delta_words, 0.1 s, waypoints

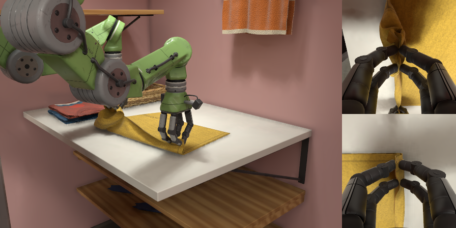R 12 352 965, 0 100 0, -65 0 -76, 0, tips 19 -10 144, 18 7 143, -18 8 144, -18 -8 144. L -194 292 1158, -1 100 0, 70 1 72, 0, tips 19 7 147, 18 -9 148, -18 -8 147, -18 8 147. Base. Camera 1193, 0 27 96, 100 1 0

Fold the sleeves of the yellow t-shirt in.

R down 1 away 1 close 1t500518490i500475486m500473484r500527485 L right 2 away 1 tipaway 0t499474484i500538475m500537475r500464477
